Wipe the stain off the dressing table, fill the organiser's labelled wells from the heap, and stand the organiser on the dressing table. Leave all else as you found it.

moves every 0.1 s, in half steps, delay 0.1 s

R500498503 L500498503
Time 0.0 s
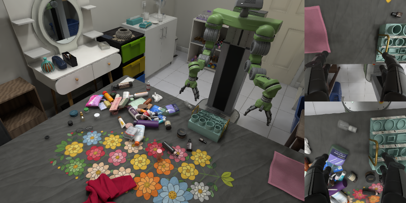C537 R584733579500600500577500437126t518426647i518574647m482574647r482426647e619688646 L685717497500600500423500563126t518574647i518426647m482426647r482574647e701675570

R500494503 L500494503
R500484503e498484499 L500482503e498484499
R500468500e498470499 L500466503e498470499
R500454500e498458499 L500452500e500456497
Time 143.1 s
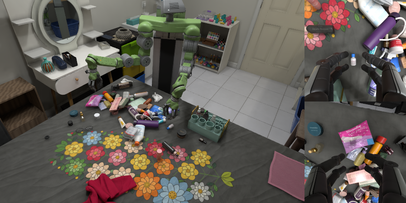C537 R389737604500600499545501589047t519468646i518531646m482532647r482468646e452693644 L540746528479597494439492579032t518524647i518476647m482476647r482524647e574696605

hold
hold
hold
hold
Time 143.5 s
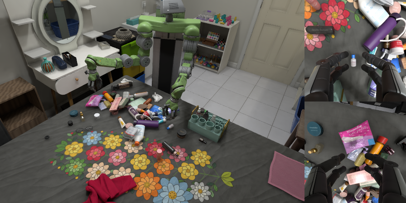C537 R389738604500600500545500589047t519468646i518531646m482532647r482468646e452693644 L539747528479598494440492579032t518524647i518476647m482476647r482524647e574696605

L502514501502500494500
L500530503505498488500
L499548504507496480500
L501558506508496475500
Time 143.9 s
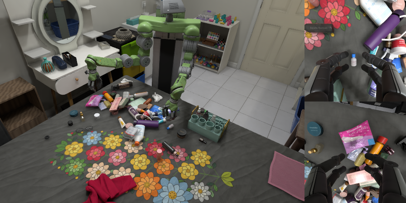C537 R389738603500600500545500589047t519468646i518531646m482532647r482468646e452693644 L539751528484599496438493578032t518524647i518476647m482476647r482524647e571696603

L501554506506498477500
L501540506503498481500
L500520503
hold
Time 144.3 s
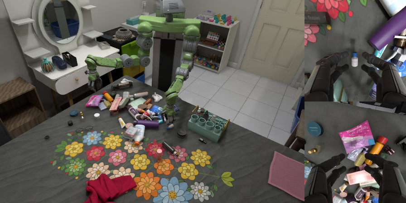C537 R389738603500600500545500589047t519468646i518531646m482532647r482468646e452693644 L539761529499600500436499577032t518524647i518476647m482476647r482524647e567697601

hold
hold
hold
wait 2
L502514501
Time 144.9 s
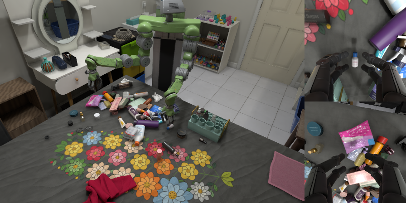C537 R389738604500600500545500589047t519468646i518531646m482532647r482468646e452693644 L539762529500600500436500577032t518524647i518476647m482476647r482524647e567697601

L500530503
L500550503
L502560501
L503564503
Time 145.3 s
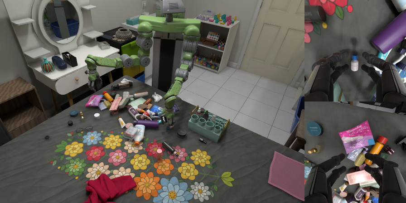C537 R389738604500600500545500589047t519468646i518531646m482532647r482468646e452693644 L539770529500600500436500577032t518524647i518476647m482476647r482524647e567700601

L502554501
L502542501
L502528501
L502514501
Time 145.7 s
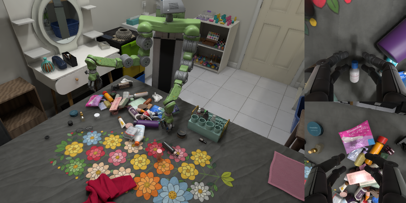C537 R389738603500600500545500589047t519468646i518531646m482532647r482468646e452693644 L539781529500600500436500577032t518524647i518476647m482476647r482524647e567704600

hold
hold
hold
Lt500495500i500505500m500505500r500495500
hold
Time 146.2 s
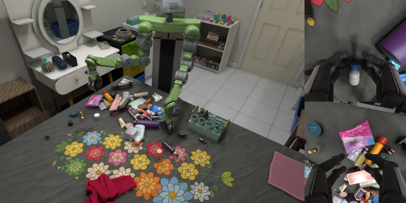C537 R389738604500600500545500589047t519468646i518531646m482532647r482468646e452693644 L539782529500600500436500577032t518524647i518476647m482476647r482524647e567705600

Lt500495500i500505500m500505500r500495500
Lt500495500i500505500m500506500r500495500
Lt500495500i500505500m500505500r500495500
Lt500495500i500505500m500506500r500495500
